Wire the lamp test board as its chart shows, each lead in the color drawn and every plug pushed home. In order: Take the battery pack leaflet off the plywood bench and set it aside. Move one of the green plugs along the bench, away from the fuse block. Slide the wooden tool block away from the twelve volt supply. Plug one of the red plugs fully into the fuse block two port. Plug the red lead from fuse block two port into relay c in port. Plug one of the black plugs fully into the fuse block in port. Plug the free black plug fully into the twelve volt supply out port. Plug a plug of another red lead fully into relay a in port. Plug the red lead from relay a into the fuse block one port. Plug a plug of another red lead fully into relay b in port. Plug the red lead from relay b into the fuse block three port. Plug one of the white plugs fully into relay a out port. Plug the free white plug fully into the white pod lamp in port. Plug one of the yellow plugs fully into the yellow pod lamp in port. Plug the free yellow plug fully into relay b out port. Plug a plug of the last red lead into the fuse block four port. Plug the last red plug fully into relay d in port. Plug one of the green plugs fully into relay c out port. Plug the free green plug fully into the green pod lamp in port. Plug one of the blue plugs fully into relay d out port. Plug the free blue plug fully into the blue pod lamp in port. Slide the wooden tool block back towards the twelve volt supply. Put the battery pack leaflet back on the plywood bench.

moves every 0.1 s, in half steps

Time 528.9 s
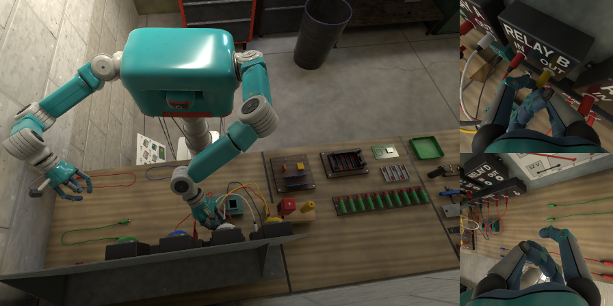C566 R384689297542580456445560558000t500522580i515500623m500493598r485500623e325687367 L492707273547569445480448417000t500478580i509500619m500508598r490500621e522643340

hold
L503498486500500494500
L503500483501500487500
L501500482501500482500
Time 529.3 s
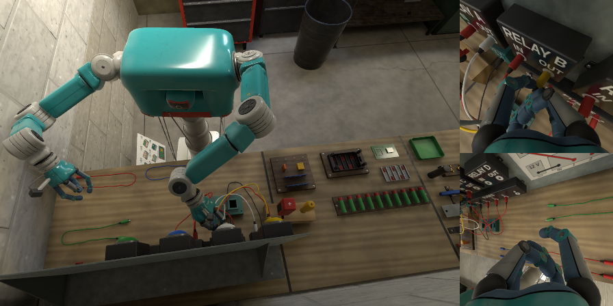C566 R384689297542580456445560558000t500522580i515500623m500492598r485500623e325687367 L492707272551567446477450416000t500478580i509500619m500508598r490500620e520644339

L503502483501500479500
L504500484500502477500
L504500484501502479500
L505500483503500480500
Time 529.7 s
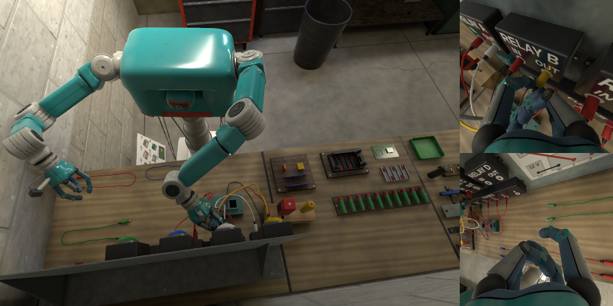C566 R384689297542580456445560557000t500522580i515500623m500493598r485500623e325687367 L492707271560560447470455416000t500478580i510500619m500508598r490500620e513647339

L505500483501500484500
L507500484500500494500
L508498486497500503500
L506498491497502506500
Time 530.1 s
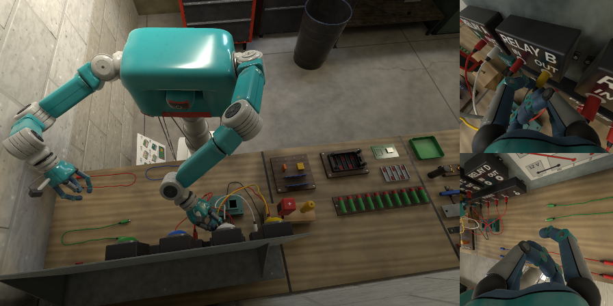C566 R384689297542580456445560558000t500522580i515500623m500493598r485500623e325687367 L492707271562558447469457416000t500478580i510500619m500508597r490500620e511648339

L503498497
L503498497
L503498497
hold
hold
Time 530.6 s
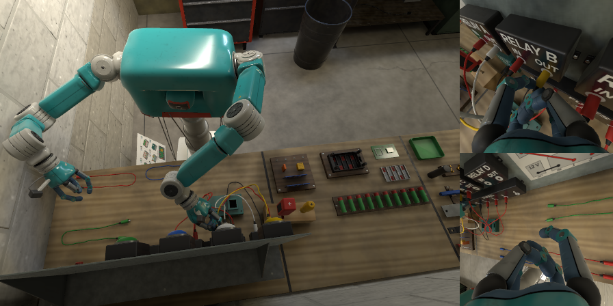C566 R384690297542580456445560558000t500522580i515500623m500493598r485500623e325687367 L492707272561558447468456416000t500478580i509500619m500508598r491500620e512647339

Li509500499r491500499
hold
Li509500499r491500499
Li509500500r491500500
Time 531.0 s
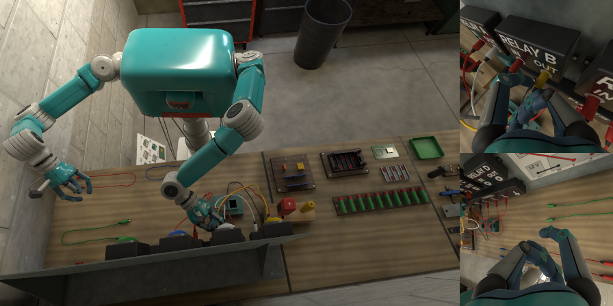C566 R384690297542580456445560558000t500522580i515500623m500493598r485500623e325687367 L492707271561558446468456416000t500478580i517500617m500508597r483500619e512647339

Li502500503r498500503
Li495500502r503500502
Li492500502r506500502
Li495500502r504500502
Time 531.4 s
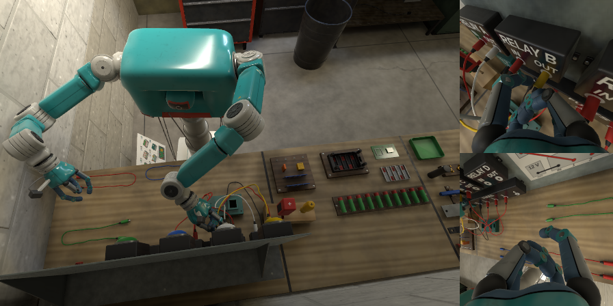C566 R384690297542580456445560558000t500522580i515500623m500493598r485500623e325687367 L492707271561558446468456416000t500478580i515500620m500508598r484500621e512647339

Li499500503
hold
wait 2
R501500499500508500500 L490488516e492486506
R503502494500518500500 L478476531
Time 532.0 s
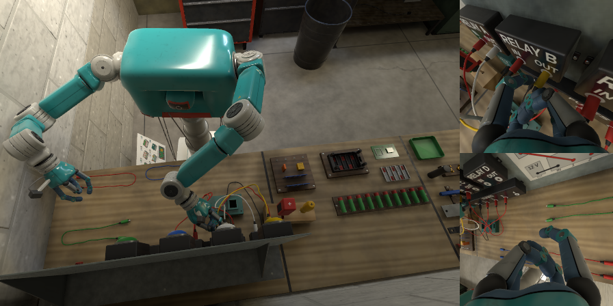C566 R384690296541580456446560559000t500522580i515500623m500493598r485500623e325687367 L491706272562558447468456416000t500478580i515500623m500508598r485500623e512646340

R504504493500528500500 L468460553500502506500
R504508490500534500500 L468452570499506513500
R507510487497536500500 L477446581499512521500
R507510487497538500500 L485442586500516528500
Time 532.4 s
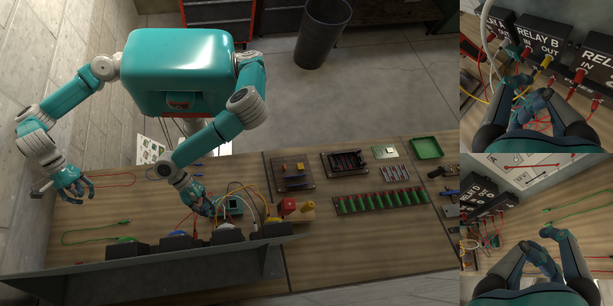C566 R385692293529580447461560570000t500522580i515500623m500492598r485500623e326687365 L485698285554562443468453418000t500478580i515500623m500507598r485500623e516635344

R507508487500538500500 L500438586500516531500
R507508487500538500500 L512436582500516531500
R505508486500538500500 L525434575502518533500
R505510486500536500500 L538432570503518531500
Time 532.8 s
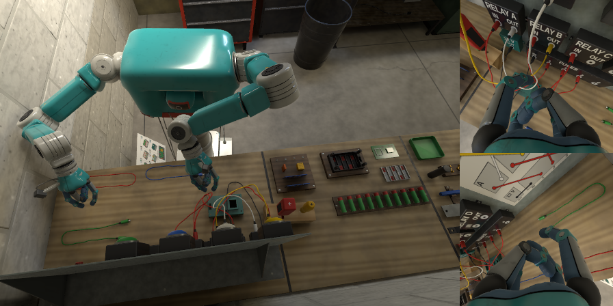C566 R386695290514580441482560578000t500522580i515500623m500493598r485500623e330687361 L486685302530572438470445422000t500478580i515500623m500507598r485500623e537622353

R506508489500536500500 L552436562505516530500e625478566
R504510490500538500500 L563444553506516531500e631496575
R500510492499538501500 L577454544506518531500e641518582
R499510496499536501500 L587464534507516530500e635538587
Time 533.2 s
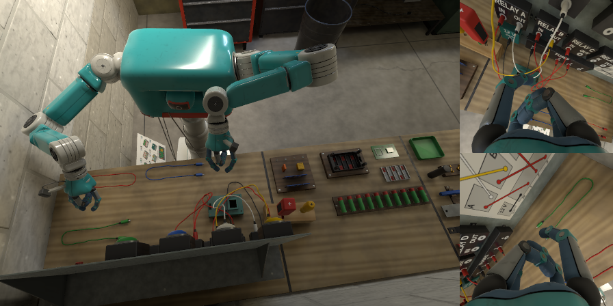C566 R386698287497580440504560580000t500522580i515500623m500493598r485500623e335688356 L499673314504578438472441424000t500478580i515500623m500508597r485500623e565621368

R493512501500538500500e515494487 L585470524507514527500e616548588
R489514506500538500500e507484490 L575476517506512523500e589548581
R483512512500538500500e501478496 L555482512503510517500e559536563
R480514514500538500500e501480496 L537488508502506510500
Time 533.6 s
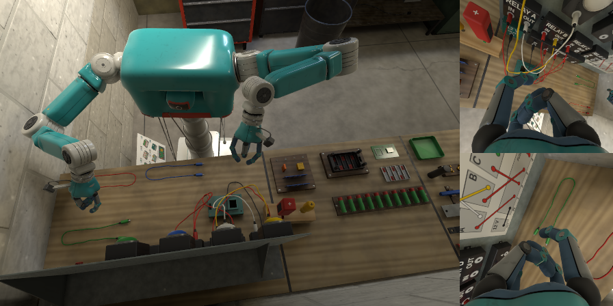C566 R384701288480580443526560575000t500522580i515500623m500493598r485500623e337685354 L514669318484580442475440424000t500478580i515500623m500507598r485500623e585630385

R479514516500536500500e500480497 L518494504501502504500
R479516516500536500500e500480497
R480514517500536500500e500482497 L500498500500500500500
R480514517500538500500e501480496
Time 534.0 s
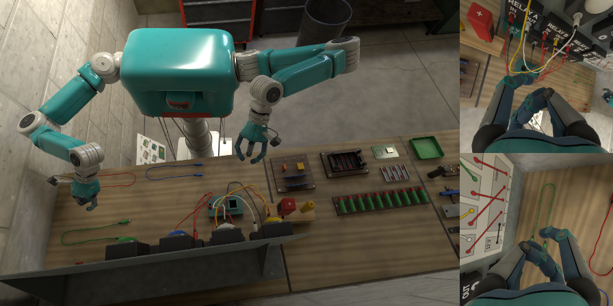C566 R379705292466580451545560566000t500522580i515500623m500493598r485500623e337681354 L516668318482580443476440424000t500478580i515500623m500508598r485500623e587632387

R479514516500538500500e506484494 L500496503
R479514516500538500500e506484494
R479514516500538500500e506482494
R479514516500538500500e504486496
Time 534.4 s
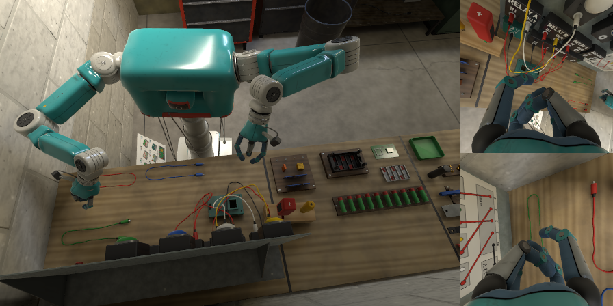C566 R374708295453580462562560550000t500522580i515500623m500492598r485500623e338677352 L516668319482580443476440424000t500478580i515500623m500507598r485500623e587632387

R480514514500536500500e504486496
R482514516500536500500e503486497
R479514516500538500500e503478497
R479514516500538500500e503476497
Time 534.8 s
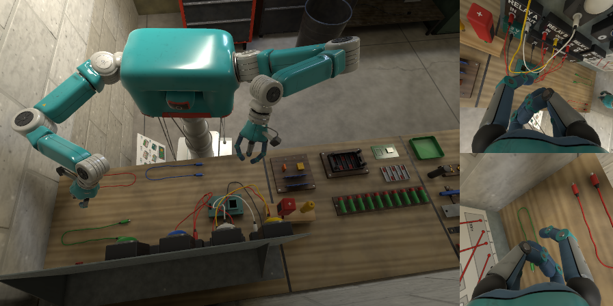C566 R369712298444580477573560531000t500522580i515500623m500493598r485500623e339673351 L516668319482580443476440424000t500478580i515500623m500507598r485500623e587632387

R479514516500538500500e504480499
R478512517500536500500e504484499 Le501494499
R476520524500536500500e499486501
R472530534500536500500e492496506
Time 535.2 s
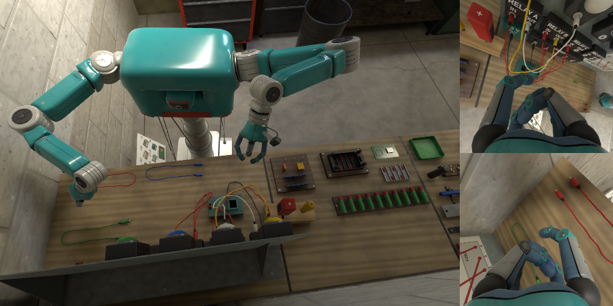C566 R365715302440580491579560513000t500522580i515500623m500493598r485500623e339670351 L516668319482580443476440424000t500478580i515500623m500508597r485500623e587632387

R467536548499536499500e480488514
R463548564500536500500e472482523 Le499498501
R460554570500534500500e472478526
R461562566500528500500e472484526
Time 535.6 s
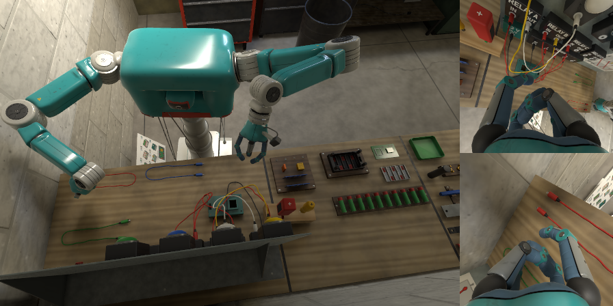C566 R357726315440580508579561489000t500522580i515500623m500493598r485500623e334666355 L516668319482580443476440424000t500478580i515500623m500507598r485500623e587632388

R462568544500518500500e479500519
R466566520500508500500
R477552506
R487532502
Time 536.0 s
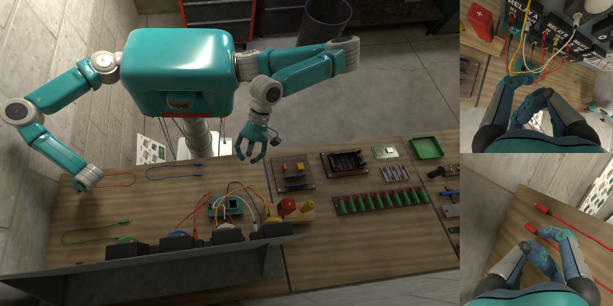C566 R350740321441579514577561482000t500522580i515500623m500493598r485500623e331669358 L516668319482580443476440424000t500478580i515500623m500508598r485500623e587632388

R494514500
R497506500
hold
hold
